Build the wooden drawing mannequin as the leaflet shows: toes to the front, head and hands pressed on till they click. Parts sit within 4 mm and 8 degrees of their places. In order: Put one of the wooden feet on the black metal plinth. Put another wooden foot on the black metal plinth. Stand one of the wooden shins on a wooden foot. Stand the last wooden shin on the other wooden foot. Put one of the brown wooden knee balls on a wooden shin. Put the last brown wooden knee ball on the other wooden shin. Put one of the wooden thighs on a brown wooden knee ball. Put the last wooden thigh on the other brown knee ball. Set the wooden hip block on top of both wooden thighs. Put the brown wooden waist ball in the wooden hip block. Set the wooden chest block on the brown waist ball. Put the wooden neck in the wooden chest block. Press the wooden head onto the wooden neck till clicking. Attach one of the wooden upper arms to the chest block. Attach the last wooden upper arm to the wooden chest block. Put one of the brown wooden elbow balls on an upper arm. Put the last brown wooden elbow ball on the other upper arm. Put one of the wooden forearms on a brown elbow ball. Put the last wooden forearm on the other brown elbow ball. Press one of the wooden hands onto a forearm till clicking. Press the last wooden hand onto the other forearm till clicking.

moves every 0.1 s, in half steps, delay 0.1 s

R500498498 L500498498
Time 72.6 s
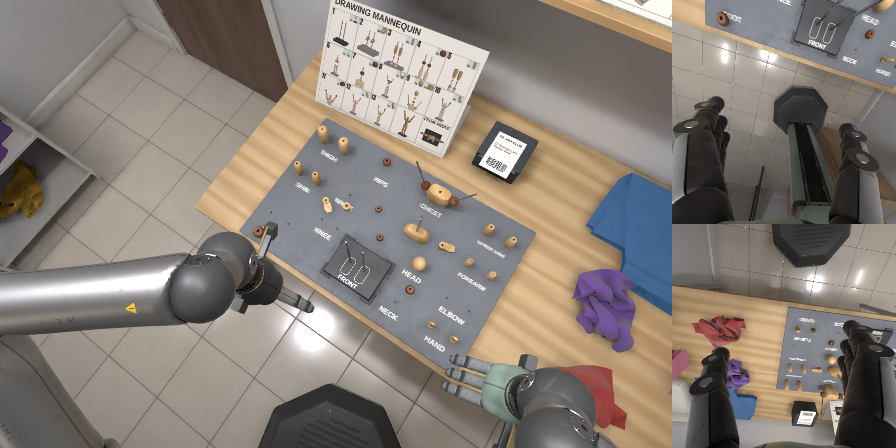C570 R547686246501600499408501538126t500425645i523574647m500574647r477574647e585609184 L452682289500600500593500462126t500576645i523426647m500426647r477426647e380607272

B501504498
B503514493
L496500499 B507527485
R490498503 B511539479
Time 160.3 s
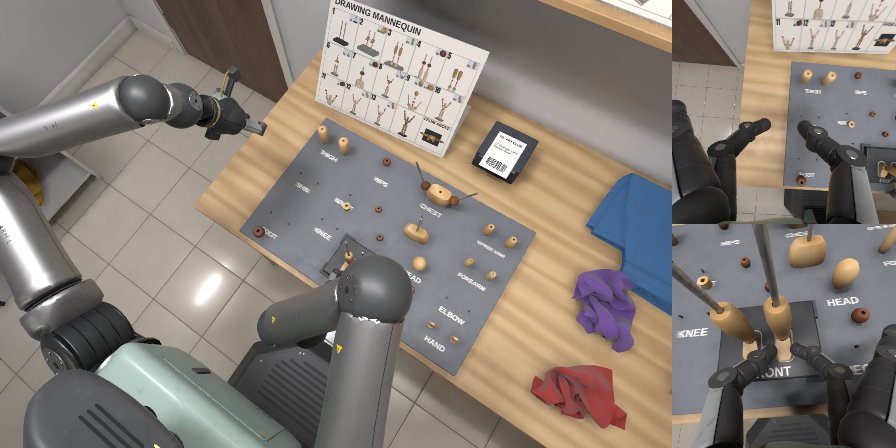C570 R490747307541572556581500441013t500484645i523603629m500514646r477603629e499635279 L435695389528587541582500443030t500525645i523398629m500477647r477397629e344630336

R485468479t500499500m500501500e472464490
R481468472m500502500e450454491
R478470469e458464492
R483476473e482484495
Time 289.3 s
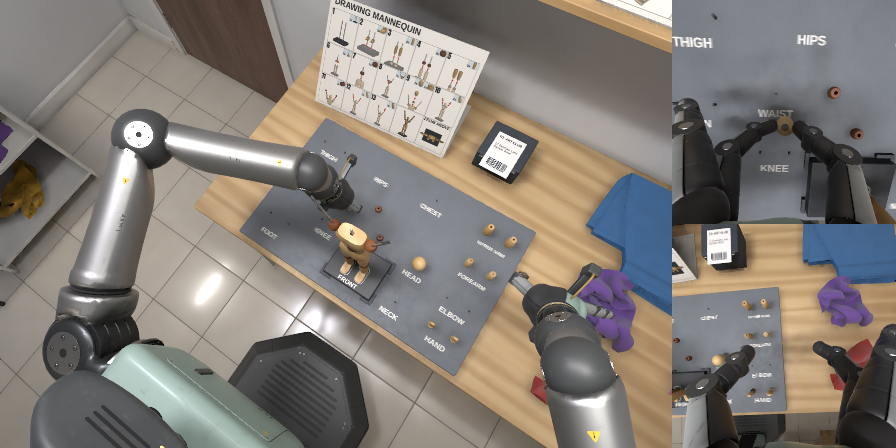C570 R577696289528586542582501443067t500457645i523603629m500542647r477602630e559633185 L484740357516597520579500438016t500519644i523407637m500485646r477404635e404641346

L497390499498532501500t500494498m500509497
L498388497498532501500t500493498i500498499m500511496r500505503
L497390495498532501500t500491497i500498499m500513495r500506503e479442476
L498390487500534500500t500496499m500507498r500506503
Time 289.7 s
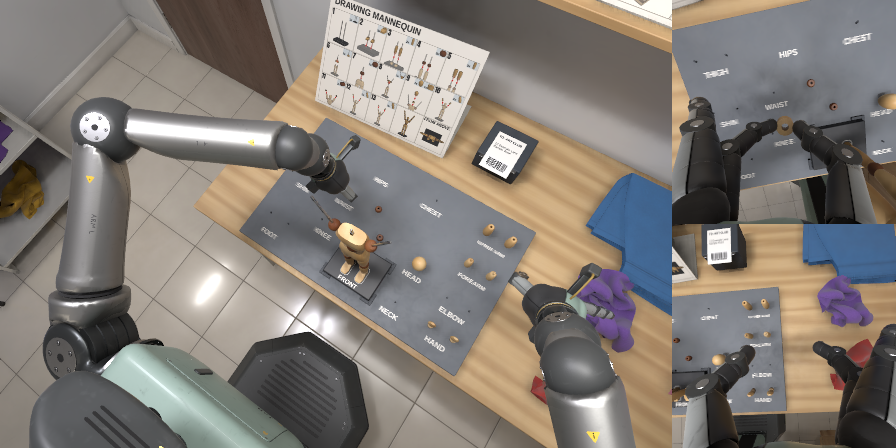C570 R577696289528586542582501443067t500457645i523603629m500542647r477602630e559633185 L484714356520597514559500419016t500519644i523412641m500485646r477412640e395625342

L499392474500536500500t500494498m500509497r500505503
L499402457500536500500t500496499m500507498r500505502
L501408441500536500500t500494498m500509496
L498418426500534500500t500496498m500507497
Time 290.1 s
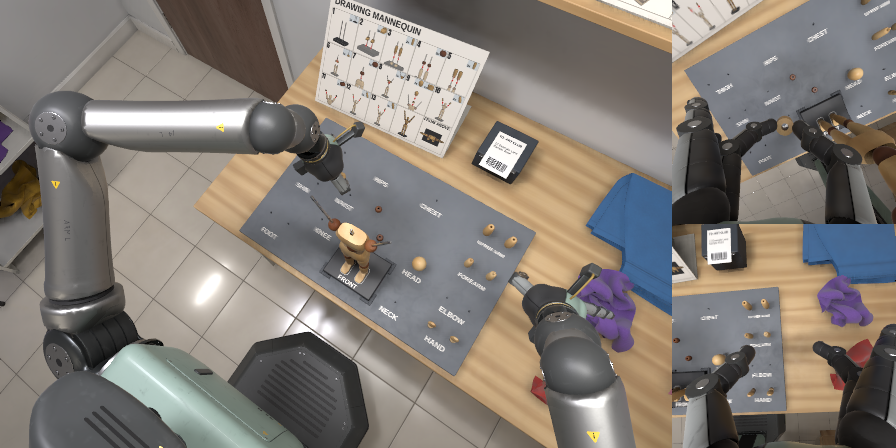C570 R577696289528586542582501443067t500457645i523603629m500542647r477602630e559633185 L484694351523597509538500408016t500519645i523411640m500485646r477418643e392617337

L500428415500532500500t500494498m500509496r500502501
L499434411500532500500t500493498m500511496
L500436412499532498500t500494498m500509497
L501442417499530498500t500496499m500507498
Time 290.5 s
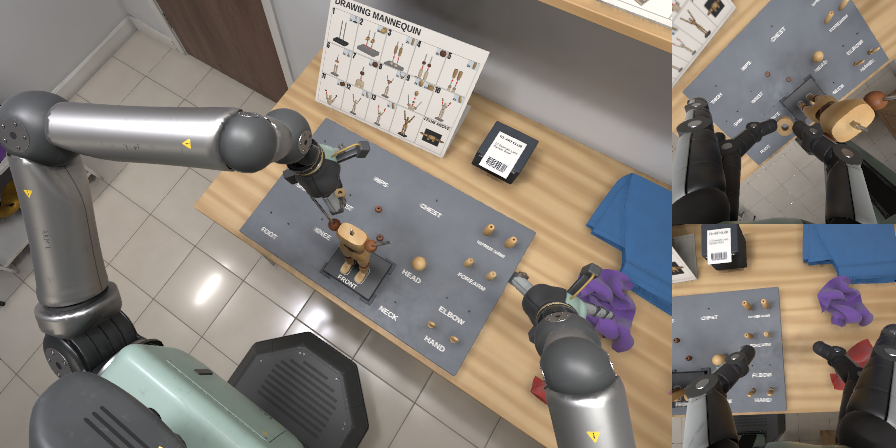C570 R577696289528586542582501443067t500457645i523603629m500542647r477602630e559633185 L484677333525597504514501401016t500519644i523411640m500485646r477421645e390608331

L499452425499528498500t500494498m500509497
L499472445497520499500t500496499m500507498
L497498471498512501500r500499500
L498510489r500499499
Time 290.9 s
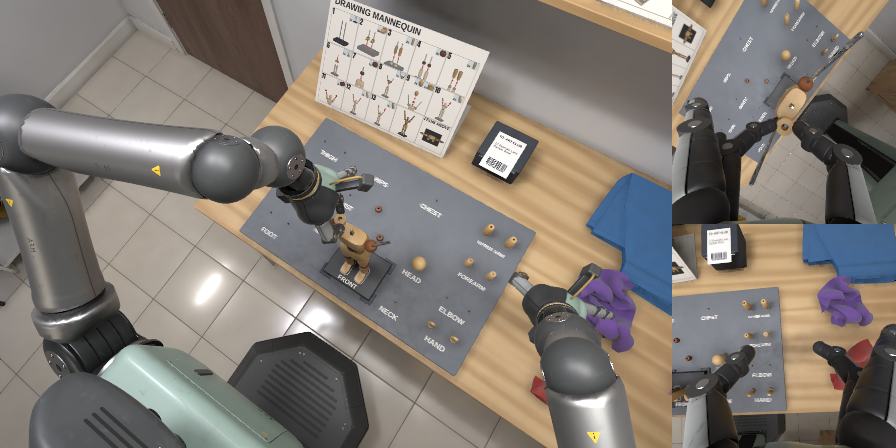C570 R577696289528586542582501443067t500457645i523603629m500542647r477602630e559633185 L485668317526597499494500400016t500519644i523411640m500485646r477422645e390604326

L498506497i500499499r500499499
Lt500494498m500508497r500499499
hold
hold
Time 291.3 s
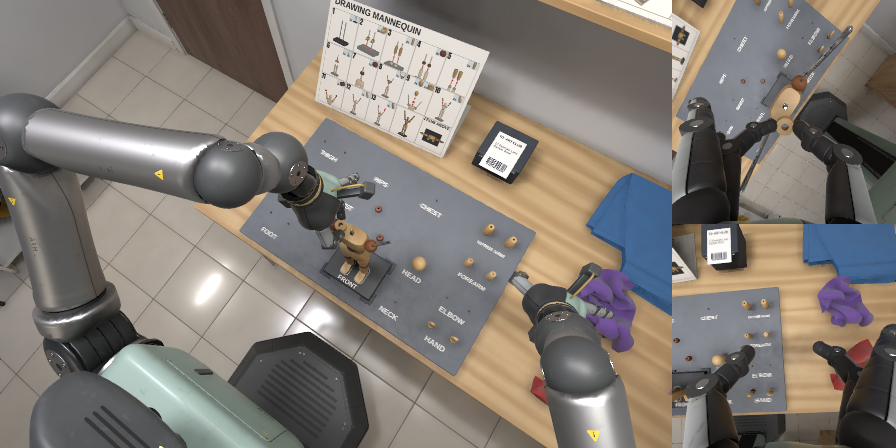C570 R577696289528586542582501443067t500457645i523603629m500542647r477602630e559633185 L485669315525597498492500400016t500519645i523414642m500485646r477421644e390604327

hold
L498500501
L503502501
L506502498502500499500
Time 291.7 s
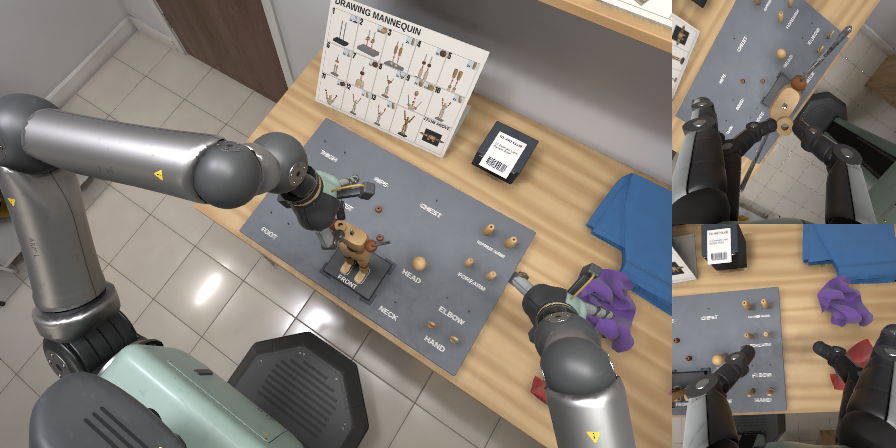C570 R577696289528586542582501443067t500457645i523603629m500542647r477602630e559633185 L485669316525597498492500400016t500519644i523415642m500485646r477421644e391604327

L508502497
L506502498501500497500
L507502500501500497500e505498497
L507502500502500499500
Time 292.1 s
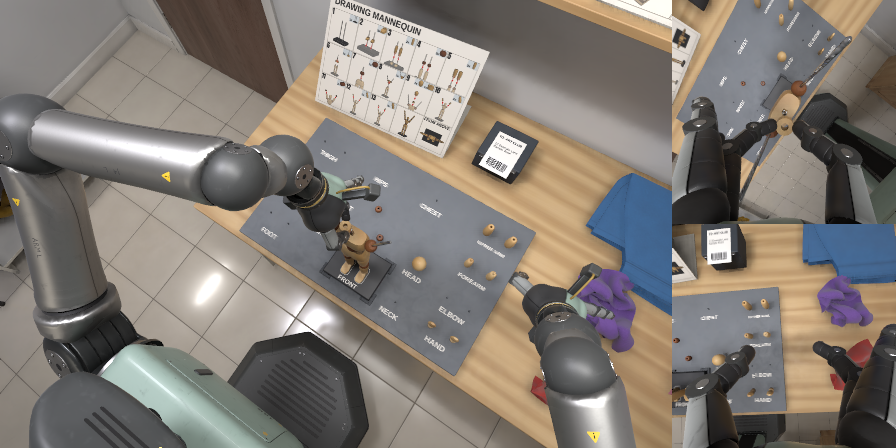C570 R577696289528586542582501443067t500457645i523603629m500542647r477602630e559633185 L487670315526597498492500400016t500519644i523415642m500485646r477421644e392604327

L504504499502500499500
L503508498
L502510499502500499500
L499510498
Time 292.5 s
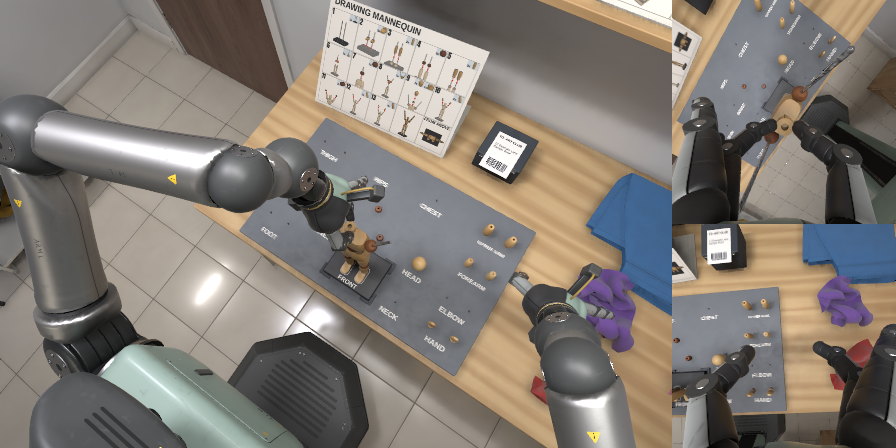C570 R577696289528586542582501443067t500457645i523603629m500542647r477602630e559633185 L489672315527596499492501400016t500519644i523415642m500485646r477421644e394604326

L497510499
L497510499
L497510499
L496508498
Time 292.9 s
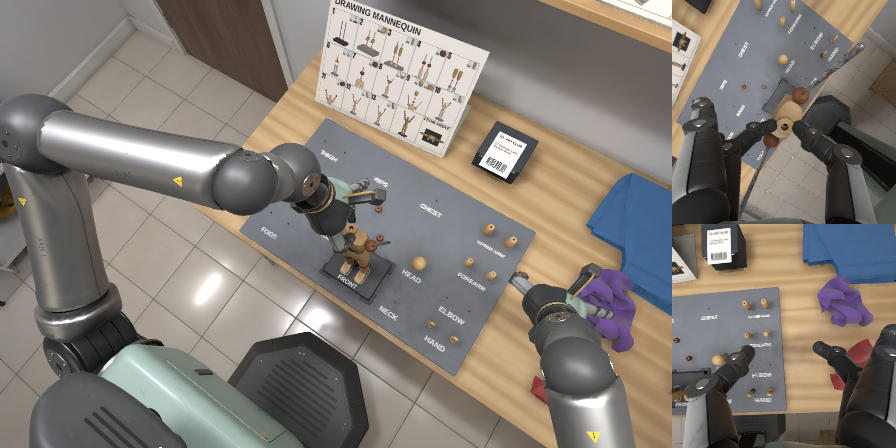C570 R577696289528586542582501443067t500457645i523603629m500542647r477602630e559633185 L490674315527596500492502400016t500519644i523415642m500485646r477421644e394605327

L496506498
hold
hold
L497504499
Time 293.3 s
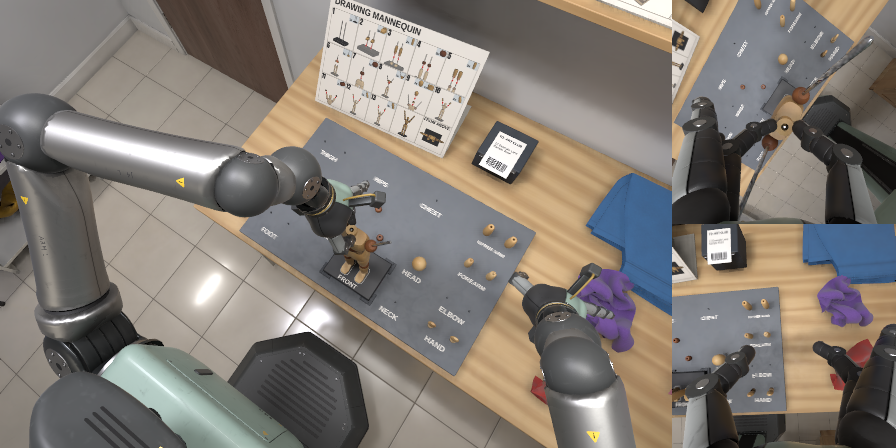C570 R577696289528586542582501443067t500457645i523603629m500542647r477602630e559633185 L490675315527596500492502400016t500519644i523415642m500485646r477421644e394606327

L497510499
L496512501
L496510501
L496506498
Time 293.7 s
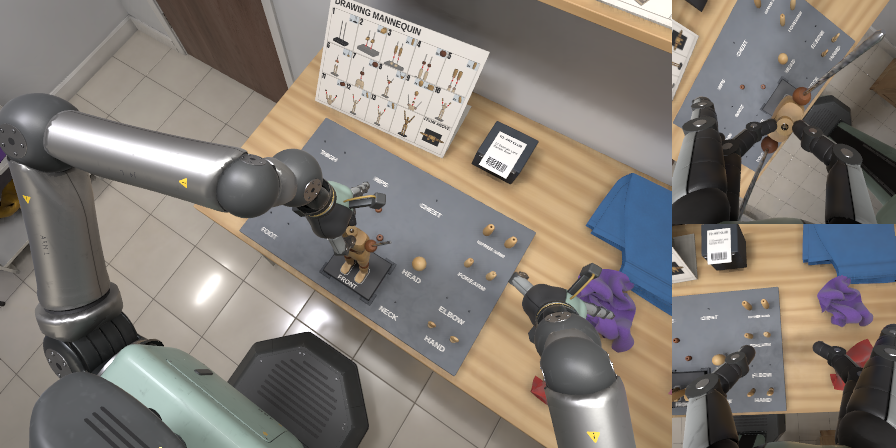C570 R577696289528586542582501443067t500457645i523603629m500542647r477602630e559633185 L489678315527596500492502400016t500519644i523415642m500485646r477421644e394607328

hold
hold
hold
R489506505498504501500t500501500m500498500 Lt500496499i500496498m500506498
